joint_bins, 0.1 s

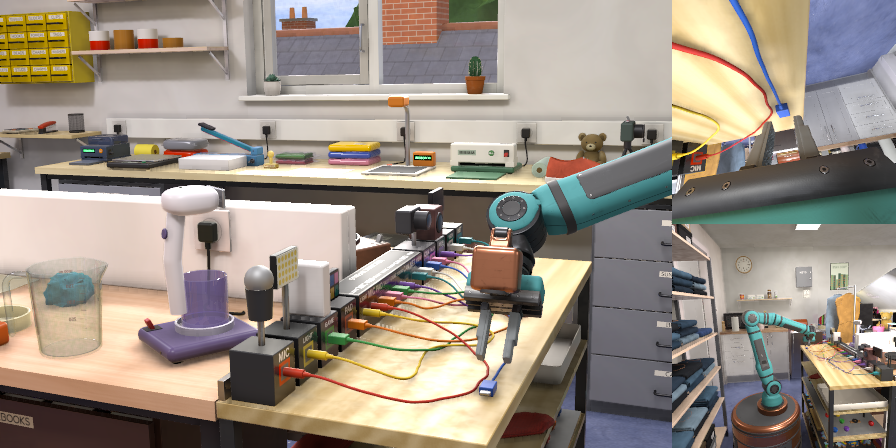R joints -39 -18 129 49 63 -93, 307 392 48, -26 66 -71, -93 -36 0, 28. Base. Camera -343 1385 471, 68 -70 -19, -72 -69 -3

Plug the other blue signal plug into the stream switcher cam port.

125 129 129 129 124 127 64 128 128 128
